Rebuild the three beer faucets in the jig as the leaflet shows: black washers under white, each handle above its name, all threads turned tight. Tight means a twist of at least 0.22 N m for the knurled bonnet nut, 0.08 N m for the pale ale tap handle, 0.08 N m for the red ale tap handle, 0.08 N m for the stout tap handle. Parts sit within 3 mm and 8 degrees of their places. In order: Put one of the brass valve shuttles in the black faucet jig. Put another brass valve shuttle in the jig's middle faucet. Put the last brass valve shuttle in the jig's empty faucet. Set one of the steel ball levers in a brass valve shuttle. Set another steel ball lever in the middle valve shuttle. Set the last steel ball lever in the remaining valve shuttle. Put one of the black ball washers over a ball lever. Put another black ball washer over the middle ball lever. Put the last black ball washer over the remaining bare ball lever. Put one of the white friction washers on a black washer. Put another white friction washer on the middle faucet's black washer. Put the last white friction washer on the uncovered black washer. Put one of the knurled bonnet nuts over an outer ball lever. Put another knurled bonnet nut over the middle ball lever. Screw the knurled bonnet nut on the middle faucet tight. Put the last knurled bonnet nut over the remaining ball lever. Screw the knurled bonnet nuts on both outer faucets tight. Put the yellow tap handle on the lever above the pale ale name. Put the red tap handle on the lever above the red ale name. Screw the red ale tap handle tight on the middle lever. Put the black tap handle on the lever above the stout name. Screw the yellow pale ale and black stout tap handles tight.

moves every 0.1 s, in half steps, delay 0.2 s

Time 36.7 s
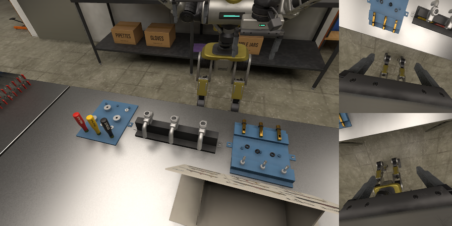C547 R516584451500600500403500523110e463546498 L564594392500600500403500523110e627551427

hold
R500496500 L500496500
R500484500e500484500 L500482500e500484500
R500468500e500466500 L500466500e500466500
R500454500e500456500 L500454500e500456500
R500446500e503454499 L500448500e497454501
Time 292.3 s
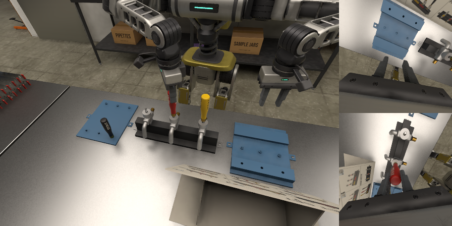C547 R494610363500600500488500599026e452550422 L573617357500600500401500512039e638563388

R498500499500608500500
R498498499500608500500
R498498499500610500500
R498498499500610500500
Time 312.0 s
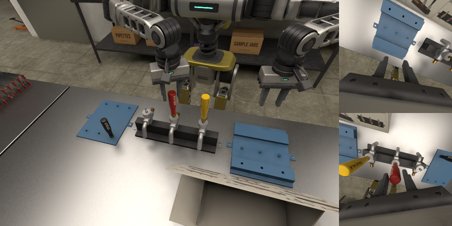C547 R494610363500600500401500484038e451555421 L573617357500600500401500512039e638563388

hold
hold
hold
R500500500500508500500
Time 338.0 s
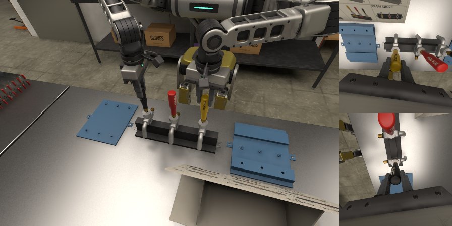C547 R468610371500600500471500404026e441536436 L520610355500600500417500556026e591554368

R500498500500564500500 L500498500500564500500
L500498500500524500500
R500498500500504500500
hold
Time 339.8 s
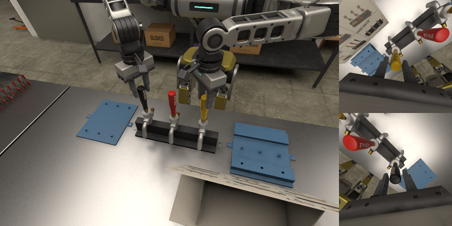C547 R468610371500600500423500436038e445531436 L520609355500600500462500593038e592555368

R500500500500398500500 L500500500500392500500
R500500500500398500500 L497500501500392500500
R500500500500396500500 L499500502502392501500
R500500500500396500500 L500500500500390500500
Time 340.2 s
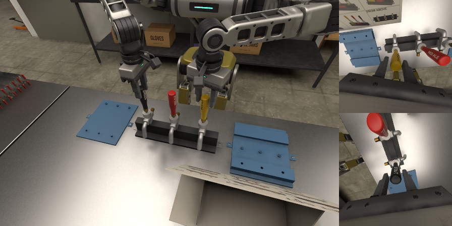C547 R468610371500600500473500404038e442535436 L521610355500600500415500552038e591553368

R500500500500398500500e492514500 L501500498500390500500e499486504
R500500500500398500500 L500500500500392500500
R500500500500396500500 L500498500500392500500
R500500500500396500500 L499500502499392502500
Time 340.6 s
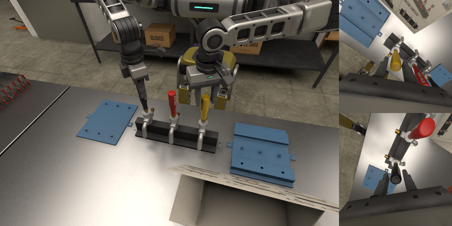C547 R468610371500600500548500412038e439539436 L520610355500600500404500473038e591551369

R500500500500396500500 L500500500499390502500e501484504
R500500500500396500500 L500500500500390500500
R500500500500398500500 L498500499500392500500
R500502500500398500500e494512500 L500500500502392501500
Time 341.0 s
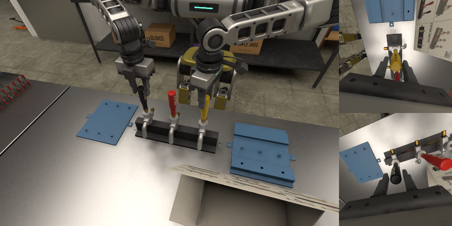C547 R468610371500600500596500471038e437543435 L521610355500600500454500411038e591548370

R500500500500396500500 L502500501502390501500
R502500501500396500500 L500500500500390500500e496480507
R500500500500398500500 L500500500500392500500
R498500499501398498500 L500498500500392500500
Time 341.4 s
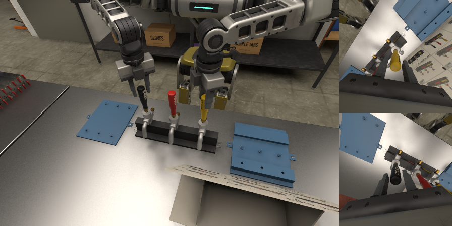C547 R468610371500600500588500547038e435546435 L520610355500600500533501406038e591545370

R500500500501396498500 L500500500500392500500
R500500500500396500500e498506499 L500500500500392500500e493478508
R500500500500396500500 L500500500500390500500
R500500500500396500500 L500500500500390500500
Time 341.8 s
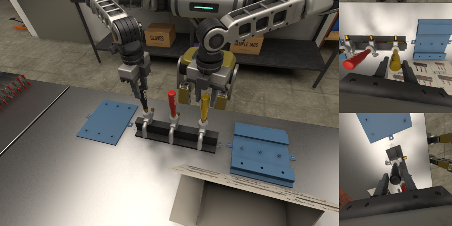C547 R468610371500600500540500592038e434550435 L521610355500600500587500450038e590542372

R500502500500398500500 L500500500500392500500
R500500500500398500500 L500500500500392500500
R500500500500396500500 L500500500500392500500e488476513
R500500500500396500500e500502500 L500500500500392500500
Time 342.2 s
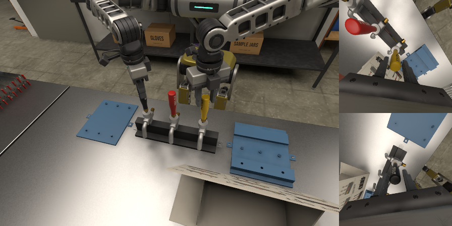C547 R468610371500600500455500589038e433552435 L520610355500600500592500539038e588537374

R500500500500398500500 L500498500502390501500
R500500500500420500500 L500498500502414501500
R500500500500460500500 L500500500500460500500
R500500500
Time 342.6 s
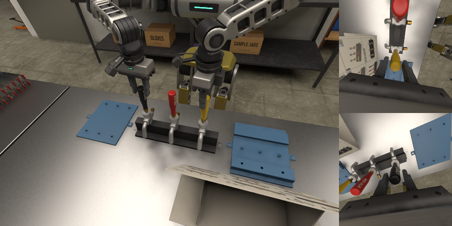C547 R468610371500600500405500533038e433553435 L520610355500600500534500594038e586532376

L500500500500500500500
R500500500500502500462 L500500500500500500462
hold
hold
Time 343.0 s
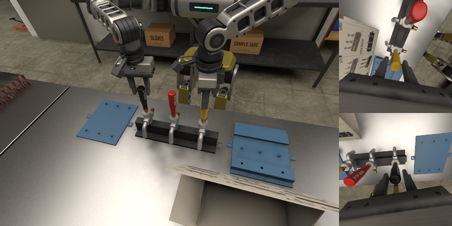C547 R468610371500600500401500515038e433554435 L520609355500600500517500599038e585531377

hold
R500500500500524500500 L500500500500524500500
R500500500500570500500 L500500500500568500500
R500500500500600500500 L500500500500598500500
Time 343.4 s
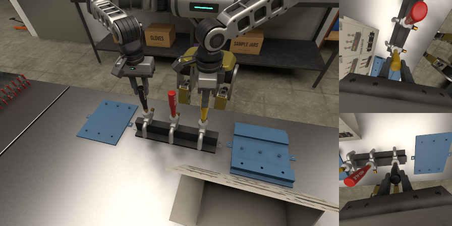C547 R468610371500600500401500516026e433554435 L520609355500600500517500599026e585531377

R500500500500610500500 L500500500500608500500
R498500499500612500500e504486501 L500500500500610500500
R498500499500612500500 L500500500500608500500
R497500501500612500500 L500500500500608500500e506514494
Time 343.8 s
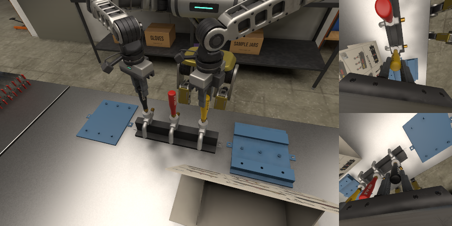C547 R468610371500600500424500565026e433553435 L520610355500600500565500576025e588536375

R497500501500612500500 L500500500498610499500
R497500501500612500500 L500500500498610499500
R497500501500612500500e506482502 L500500500500608500500
R499500502500612500500 L500500500500608500500
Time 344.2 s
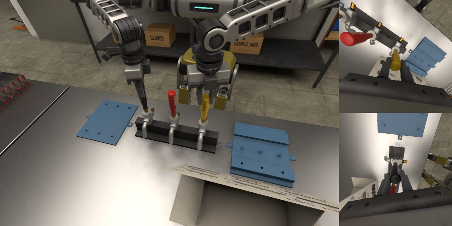C547 R468610371500600500508500600026e434550435 L520610355500600500600500494026e589539373

R499500502500612500500 L500500500498608499500
R499500502500610500500 L500500500498610499500e504512495
R499500502500610500500 L500500500500610500500
R499500502500612500500 L500500500500608500500
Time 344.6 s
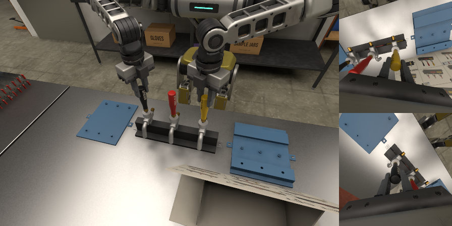C547 R468610371500600500579500561026e435547435 L520610355500600500564500424025e590544371

R499500502500612500500 L500500500499608502500
R499498504500612500500e510478503 L500500500499610502500e505510497
R499498502500612500500 L500500500500610500500
R501498503502612501500 L500500500500608500500
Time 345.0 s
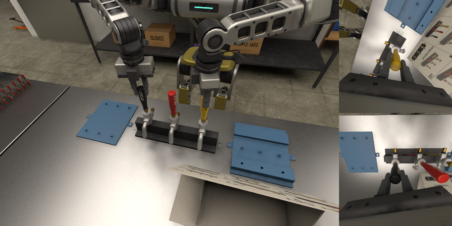C547 R468610371500600500598500482026e436544435 L520610355500600500488500401025e591547370

R501498503500612500500 L500500500499608502500
R501498503500610500500 L500500500499608502500
R501498503500610500500e516476501 L500498500500610500500e501508498
R501498503500612500500 L500498500500610500500
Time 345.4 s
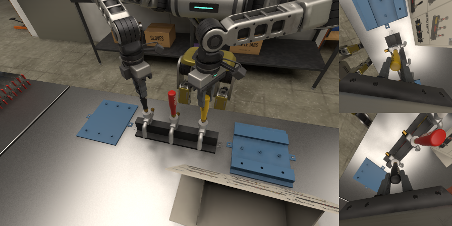C547 R468610371500600500561500421026e438540436 L520610355500600500426501433025e591550369

R502498501500612500500 L500498500500608500500
R502498501500612500500 L500498500500608500500
R502498501500612500500 L500498500500610500500e503506499
R500498500500586500500 L500498500500610500500
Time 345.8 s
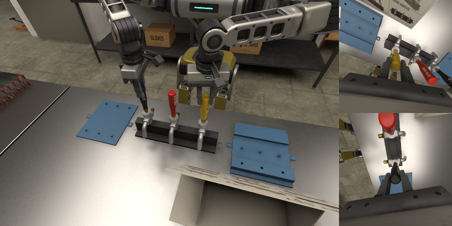C547 R468610371500600500482500402026e442535436 L520610355500600500400500508025e591553368

R500498500500542500500 L500498500500608500500
L500498500500584500500
L500498500500542500500
hold
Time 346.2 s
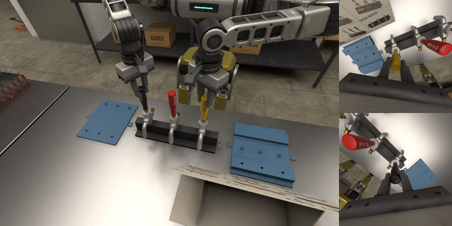C547 R468610371500600500422500437026e444532436 L520610355500600500446500584025e591555368

hold
R500498500500500500512 L500498500500500500512
hold
hold
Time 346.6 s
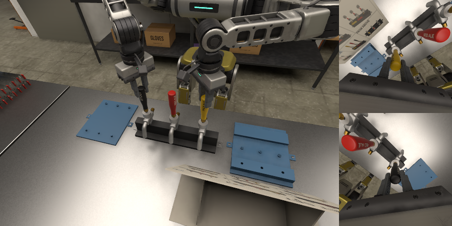C547 R468610371500600500422500437026e444532436 L520610355500600500463500593025e591556368

hold
R500500500500492500500 L500502500500492500500
R500500500500456500500 L502500501500456500500
R500500500500418500500 L502500501500418500500e501488503
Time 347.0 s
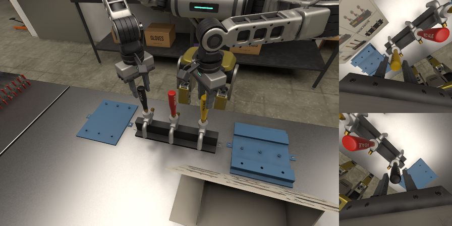C547 R468610371500600500422500437038e444532436 L520609355500600500463500593037e591555368

R500502500500400500500 L500500500500400500500
R500502500500396500500 L497500501500396500500
R499500502500396500500 L500500500500396500500
R500500500500396500500 L500500500500396500500e501484504
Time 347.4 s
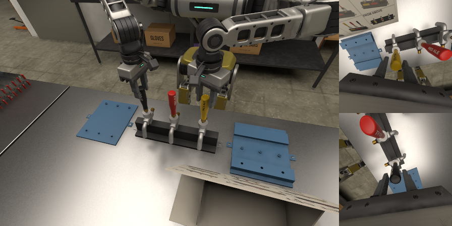C547 R468610371500600500463500407038e442535436 L521609355500600500422500563037e591554368

R500500500500398500500e492512500 L500500500500396500500
R500500500500398500500 L500500500499398502500
R500500500500396500500 L500500500499398502500
R502500501500396500500 L500500500502396501500
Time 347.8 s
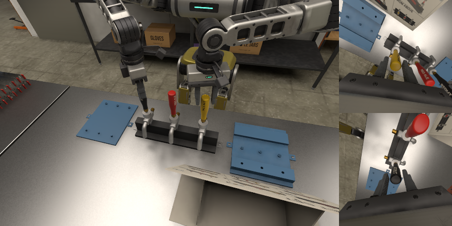C547 R468610371500600500539500408038e439539436 L520610355501600500401501489037e591551369

R500500500500396500500 L500500500502396501500
R500500500500396500500 L500500500500396500500e498482506
R500500500500396500500 L500500500500396500500
R500500500498396499500 L499498502500396500500
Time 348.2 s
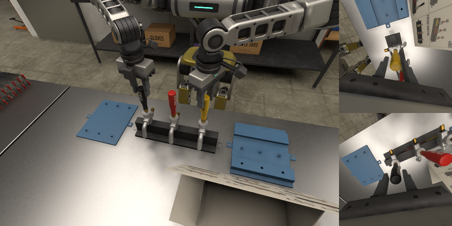C547 R468610371500600500592500462038e437543435 L520610355500600500436500423037e591550369

R500500500500398500500e496508501 L500500500500396500500
R500500500500398500500 L500500500500398500500
R500500500500396500500 L500500500500398500500
R500500500500396500500 L500500500500396500500
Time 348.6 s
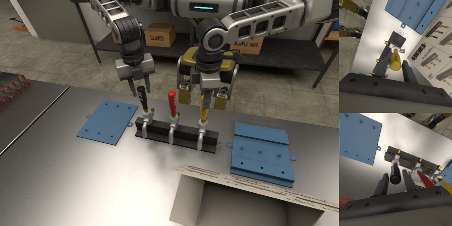C547 R468610372500600500593500537038e435546435 L520610355500600500509500400037e591546370

R500500500500396500500 L500500500500396500500e496480507
R500500500500396500500 L500500500500396500500
R500500500500396500500 L500500500500396500500
R500502500500396500500e498508499 L500500500500396500500
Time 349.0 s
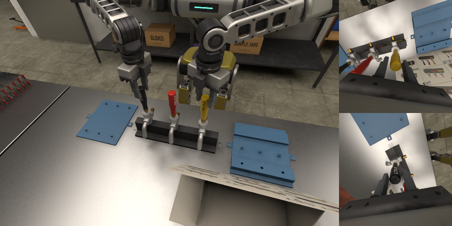C547 R468610371500600500540500592038e434549435 L520610355500600500576500435037e590543371

R500500500500396500500 L500500500500398500500
R500500500500396500500 L500500500500398500500
R500500500500398500500 L500498500500396500500e493476510
R500500500500398500500 L500500500500396500500
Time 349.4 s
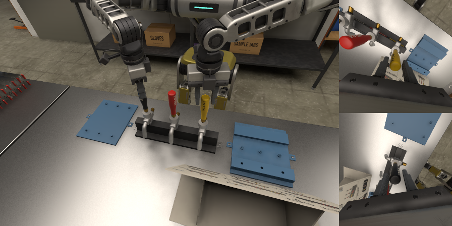C547 R468610371500600500463500593038e433551435 L521610355500600500600500507037e589540373

R500500500500396500500 L500500500500396500500
R500500500500402500500 L500500500500404500500
R500500500500440500500 L498498499500440500500
R500500500500478500500 L500500500500478500500
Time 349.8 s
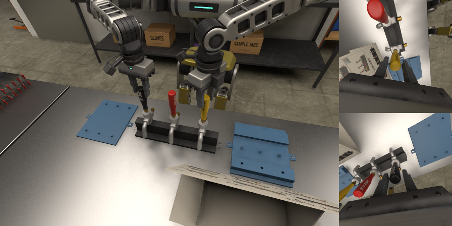C547 R468610372500600500409500541038e433554435 L521610355500600500566500575037e587535375

hold
R500500500500500500462 L500500500500500500462
L500500500
hold
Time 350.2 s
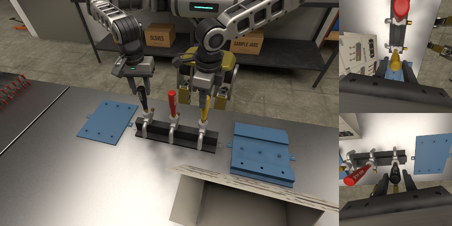C547 R468610371500600500401500514038e432555435 L520610355500600500543500590037e586534375

hold
R500500500500508500500 L500500500500508500500
R500500500500548500500e504486499 L500500500500548500500
R500500500500590500500 L500500500500590500500
